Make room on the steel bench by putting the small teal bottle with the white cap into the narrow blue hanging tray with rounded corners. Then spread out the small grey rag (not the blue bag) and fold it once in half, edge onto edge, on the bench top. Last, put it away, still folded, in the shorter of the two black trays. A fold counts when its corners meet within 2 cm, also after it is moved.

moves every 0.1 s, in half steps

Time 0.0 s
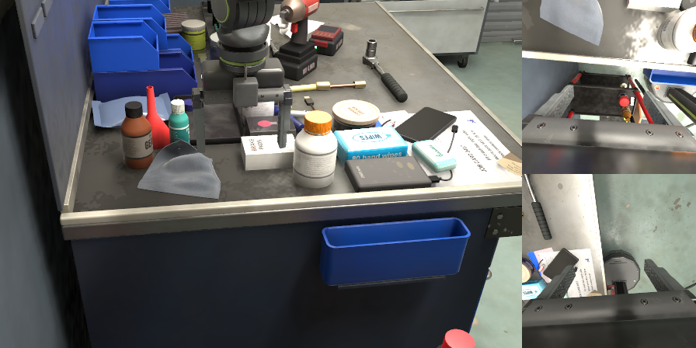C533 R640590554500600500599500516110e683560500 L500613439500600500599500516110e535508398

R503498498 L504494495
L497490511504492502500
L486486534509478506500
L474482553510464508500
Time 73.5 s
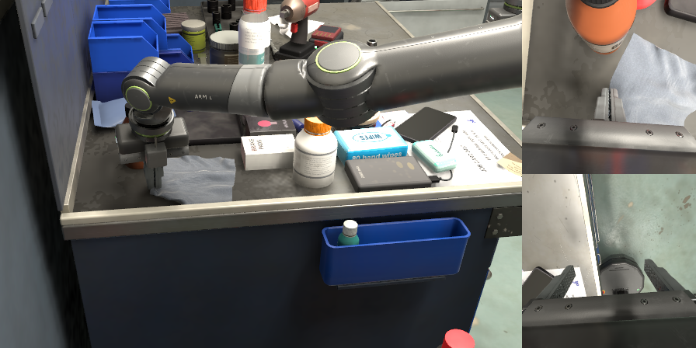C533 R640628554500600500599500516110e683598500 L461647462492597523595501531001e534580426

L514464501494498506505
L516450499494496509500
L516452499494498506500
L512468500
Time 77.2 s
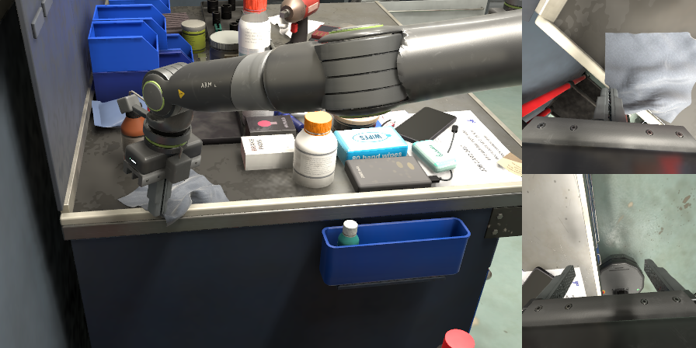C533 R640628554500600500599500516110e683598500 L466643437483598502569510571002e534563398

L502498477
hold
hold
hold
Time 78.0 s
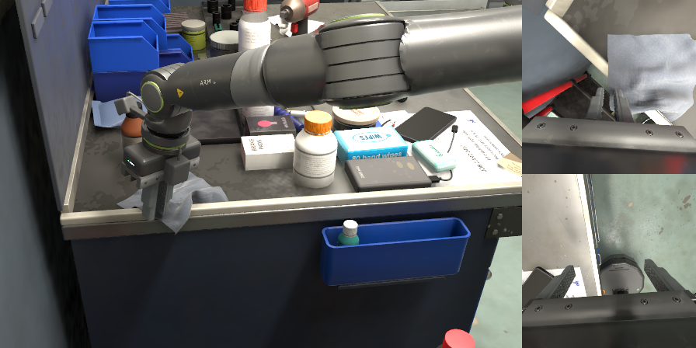C533 R640628554500600500599500516110e683598500 L466641435482598501567511573016e534561397

L508460498497486502500
L506462499497486502500
L506476499
L505490497
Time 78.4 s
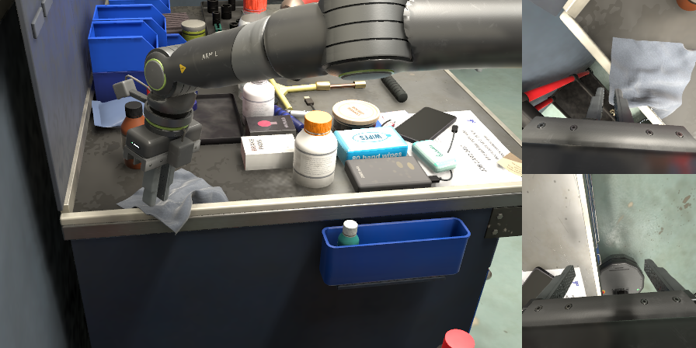C533 R641628554500600500599500516110e683598500 L466636435481598498561514578016e534553399

hold
hold
hold
hold
L507494496
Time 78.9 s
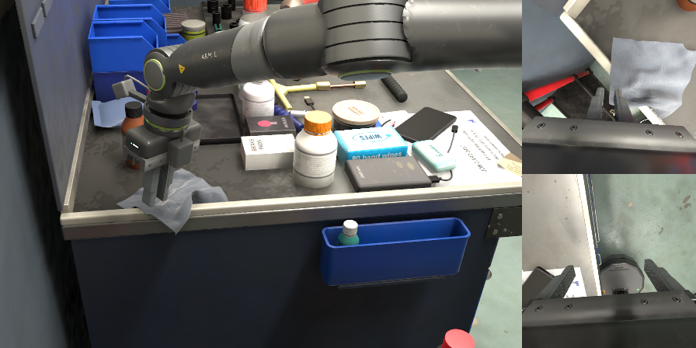C533 R640628554500600500599500516110e683598500 L466636435481598498561514578016e534553399

L509494495
hold
hold
hold
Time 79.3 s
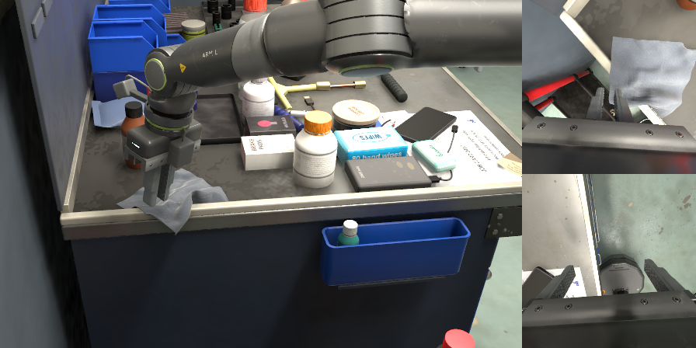C533 R640628554500600500599500516110e683598500 L466635435481598498561514578016e534552399

L500496523511502503523
L495500553523506507540
L493504568527508509540
L493508572526508508540
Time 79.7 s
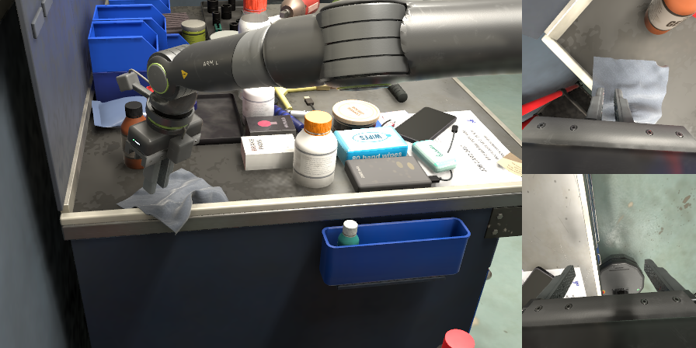C533 R640628554500600500599500516110e683598500 L464636445477597512564506577016e534556399

L496514566521506508540
L499522555515504509540
L501526539510504508536
L501528525
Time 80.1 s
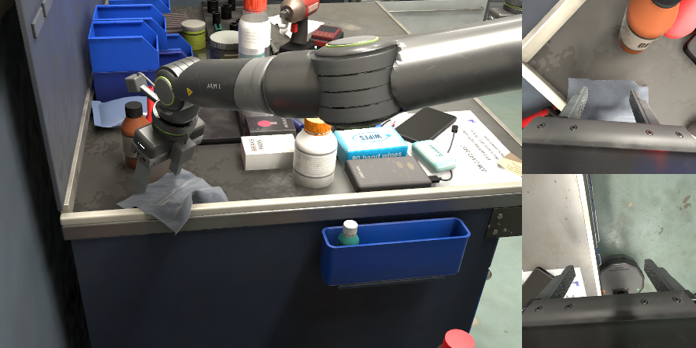C533 R640628554500600500599500516110e683598500 L463642458473593524566500575066e534568401

L502528511502500503500
L506524501
L504512495
L505502497500502500500
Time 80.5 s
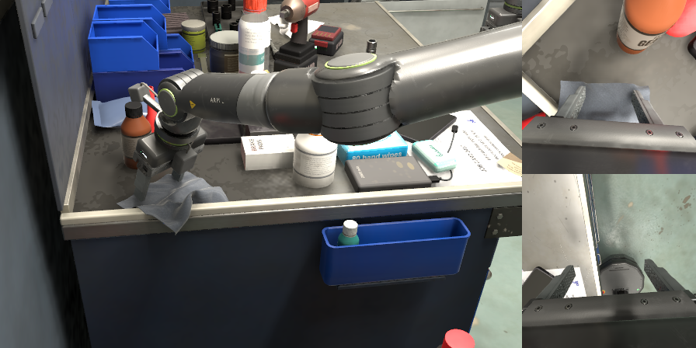C533 R641628554500600500599500516110e683598500 L463646460471592525567500575073e534574402

L512502509500512500500
L519502519500522500500
L522502524500526500500
L524502528500526500500
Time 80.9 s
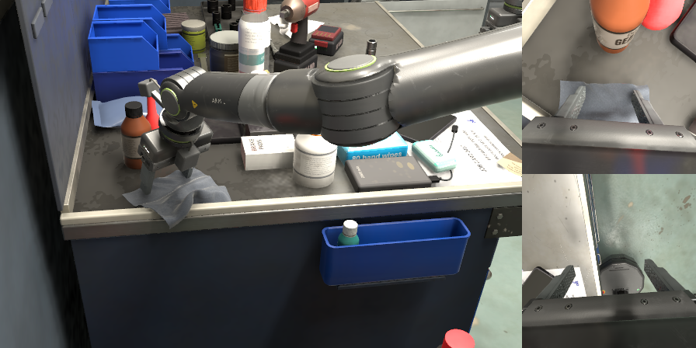C533 R640628554500600500599500516110e683598500 L466646465476592530578500563073e534575403

L524502528497526499500
L523502526497528499500
L525502525500528500500
L525502525500526500500
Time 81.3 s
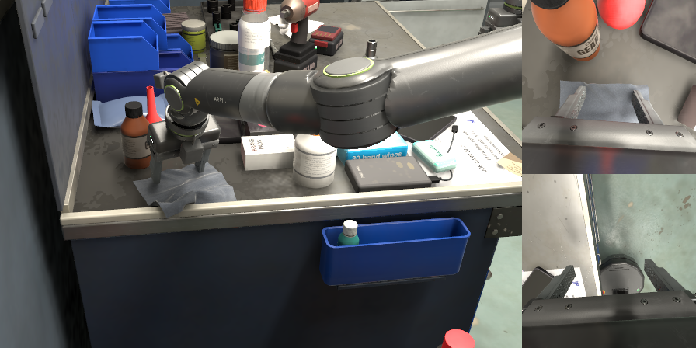C533 R640628554500600500599500516110e683598500 L470646471482593533589500546073e534577405

L526502524500524500500
L526502524500524500500
L528502523500526500500
L528502523500524500500
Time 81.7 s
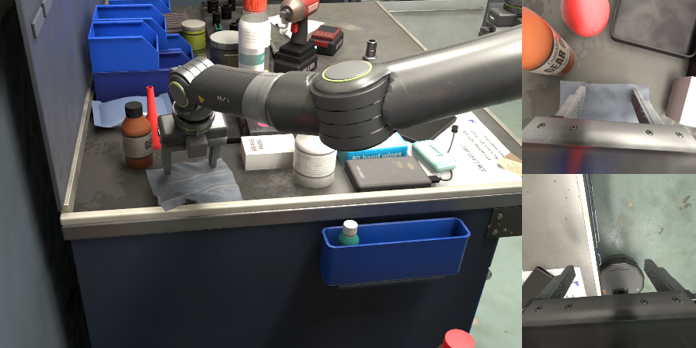C533 R640628554500600500599500516110e683598500 L475647477489593536596500529073e535579408

L528502523500524500500
L528498518500522500497
L520478506500506500500
L513456494497486499492
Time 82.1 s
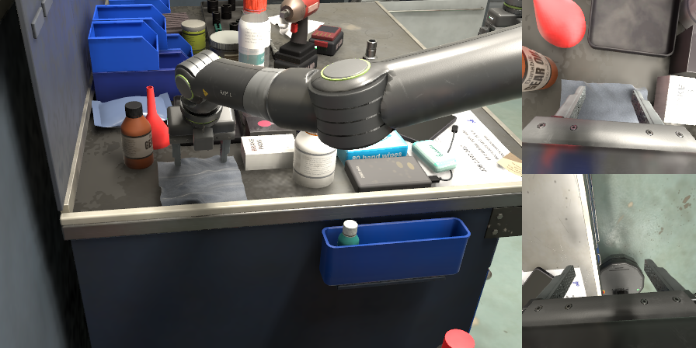C533 R640628555500600500599500516110e683598500 L479644480492593536598500521066e534579408

L509454485495466496500
L509466480494448494494
L509476480493440493500
L509480480493438493493
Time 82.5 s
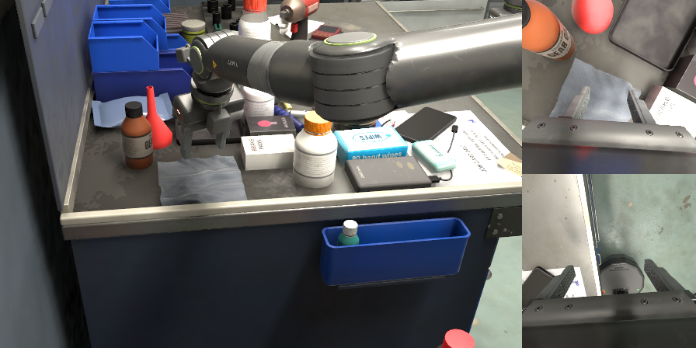C533 R640628554500600500599500516110e683598500 L481637477484595527582498557053e533569404

L509480480492438491500
L509480480492438491494
L511480479493438493500
L511480479493440493494
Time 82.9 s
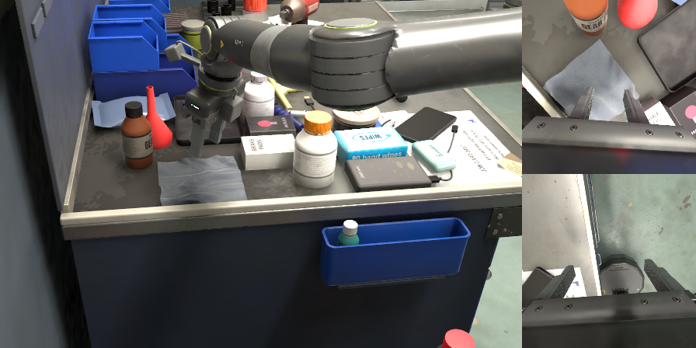C533 R640628554500600500599500516110e683598500 L482634473480597512547498588040e533565405

L511480479493442493500
L510482482495448491500
L509488488497470495500
hold
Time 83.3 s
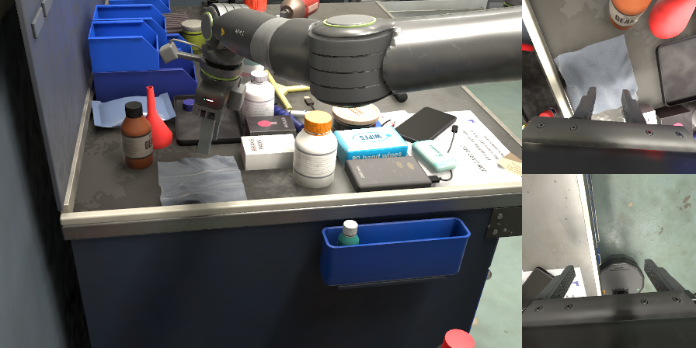C533 R640628554500600500599500516110e683598500 L484631470483598503519500598040e532564407

hold
L502496496500500500500
hold
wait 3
L502498496
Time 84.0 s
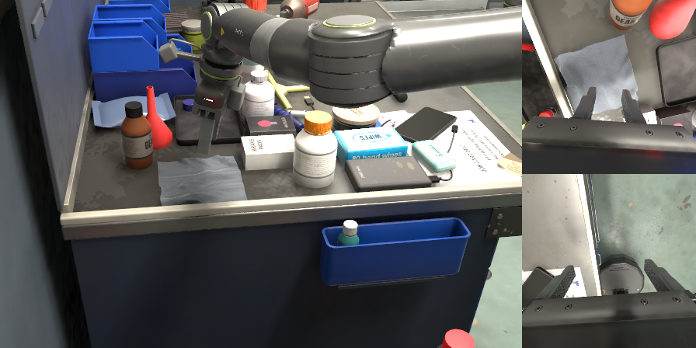C533 R640628554500600500599500516110e683598500 L484631470483598503519500598040e532565407

hold
L502498496
hold
hold
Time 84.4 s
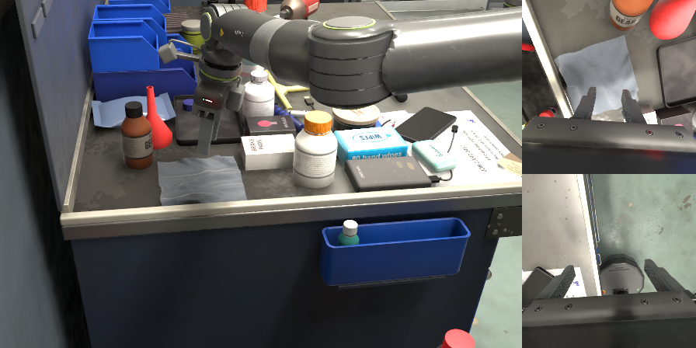C533 R640628554500600500599500516110e683598500 L483631470483598503519500598040e532565407

L494502483500522500494
L486506469498546497488
L483506461497556495500
L482508459498558497481
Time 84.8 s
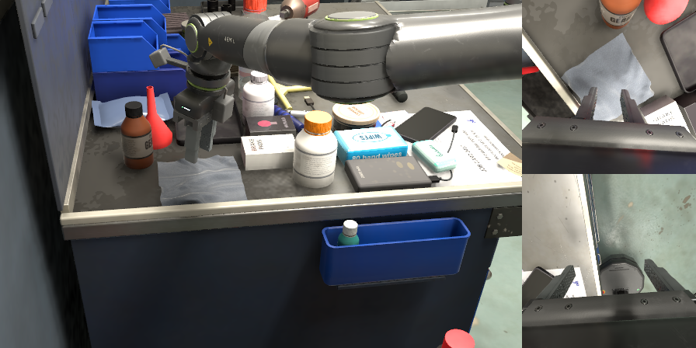C533 R640628554500600500599500516110e683598500 L480633465487599506546501589036e532563405

L481508458498558497500
L481508458497560495493
L482508459497560495500
L484508458498560497494
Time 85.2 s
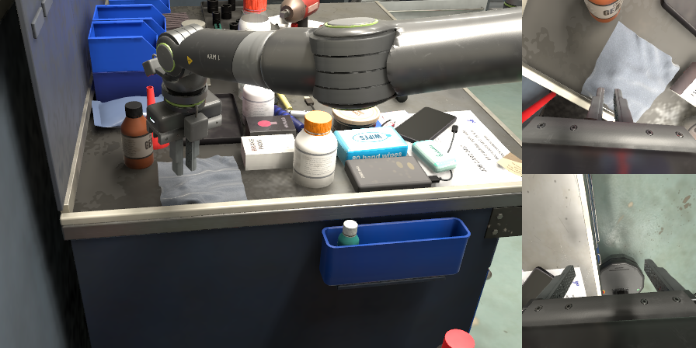C533 R640628554500600500599500516110e683598500 L474636456495599509583499556008e533564404

L484508458498560497500
L484510458497558495500
L487520463496550498500
L490528473497540499500
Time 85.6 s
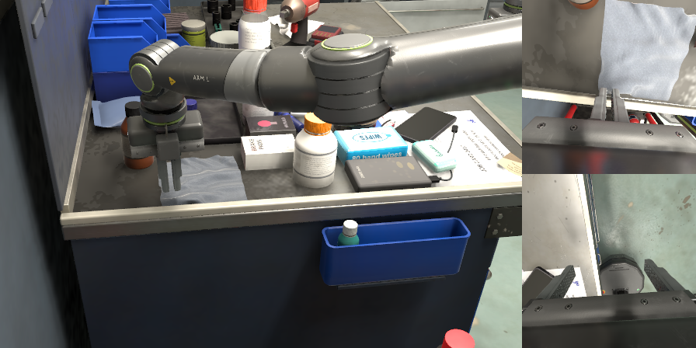C533 R640628554500600500599500516110e683598500 L470640448501600508598497518007e533570407

L497530488499522498500
L504530500500506500503
L505526504499500503503
L503518505498500501503
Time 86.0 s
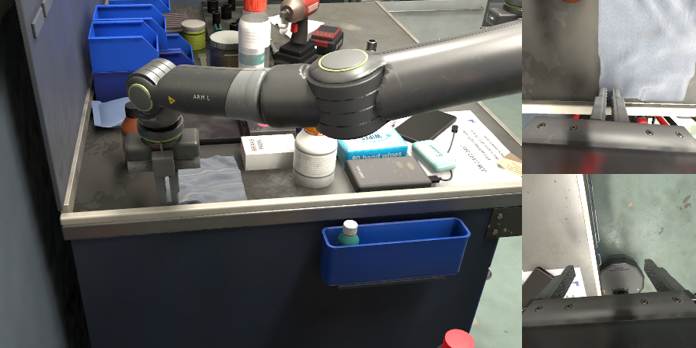C533 R640628554500600500599500516110e683598500 L469647448502600507599497512007e534577412

L504510502500500500497
L506502499501500502511
L512502497
L516502499500500500522
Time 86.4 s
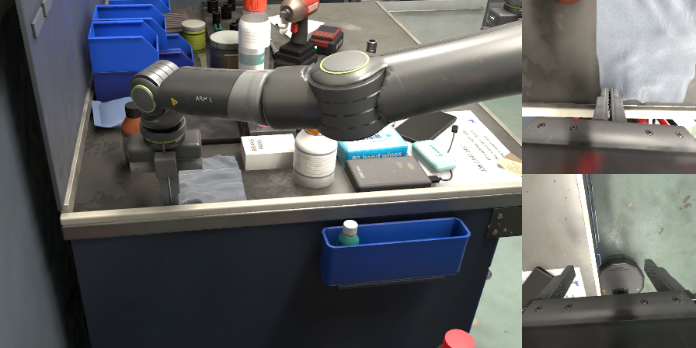C533 R641628554500600500599500516110e683598500 L470647449502600507599497512000e534578412

L521500499
L522500501502500499540
L521500499500500500532
L521502499500498500531
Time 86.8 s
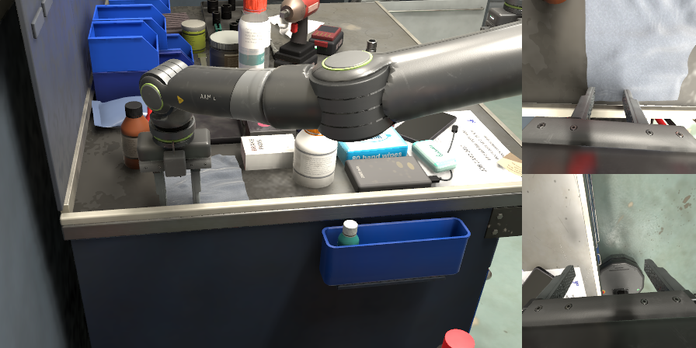C533 R640628554500600500599500516110e683598500 L474647449502600507599497512050e534576408

L520502497
L520502497502500499500
hold
L508498498
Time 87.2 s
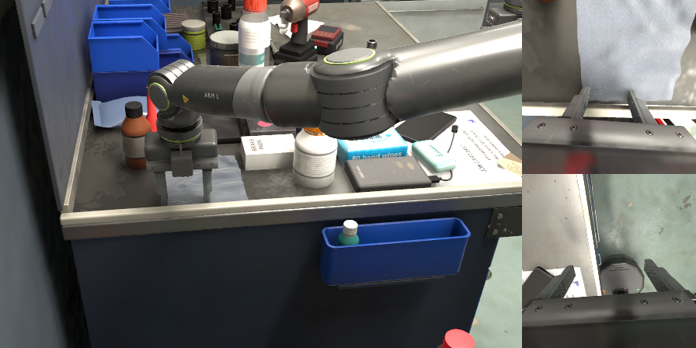C533 R640628554500600500599500516110e683598500 L476647449501600507599498512060e534574404

L508478498501496497500
L508458502500490500494
L508456514501474502500
L510468524501456502489
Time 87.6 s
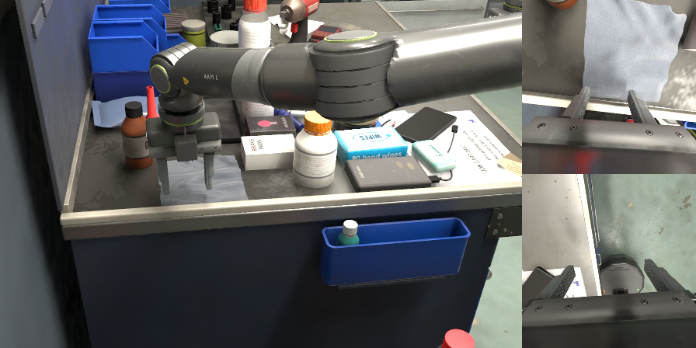C533 R640628554500600500599500516110e683598500 L477641451501600508598498522060e533567403

L511480529501446502500
L510484531502444503493
L510486531502444503500
L511486529502444503494
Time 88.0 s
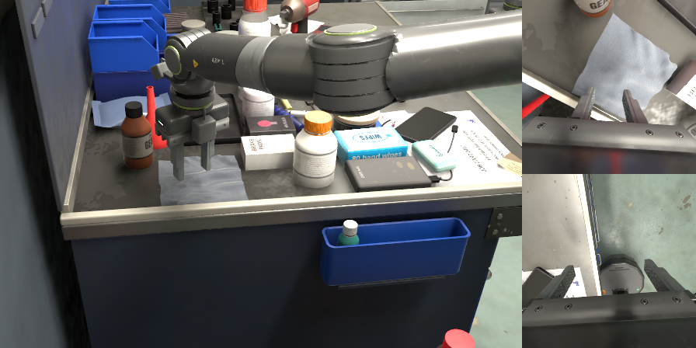C533 R640628554500600500599500516110e683598500 L478637460495600507577499564037e533566404

L511488529502444503500
L511488529502444503494
L511488529501444502500
L511486529501444502495
